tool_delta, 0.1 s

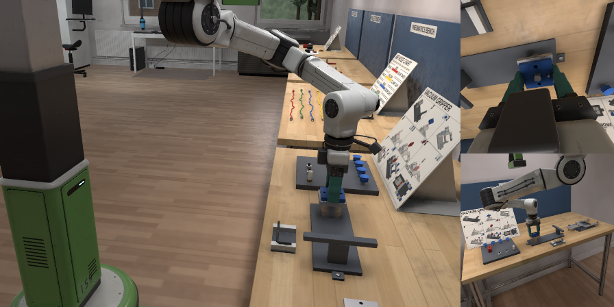R 270 454 921, 0 100 0, 16 0 99, 59. Base. Camera 528, 1 36 93, 100 -2 0

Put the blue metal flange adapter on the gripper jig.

R500500500500500500513 B500500500
